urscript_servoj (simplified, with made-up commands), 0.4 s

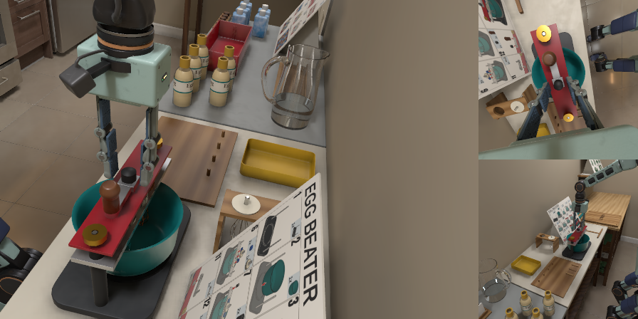R joints 21 21 22 101 -9 59 -84, 501 -22 1013, 0 0 -100, -100 2 0, 40. Torso joints 341. Base. Camera 672 -449 1380, -3 81 -59, 98 15 15
servoj([0.3595, 0.3632, 0.3887, 1.7688, -0.1591, 1.0385, -1.4654])
rq_move(180)
set_torso([0.341])
set_base([0.000, 0.000, 0.0000])

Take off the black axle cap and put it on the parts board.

rq_move(254)
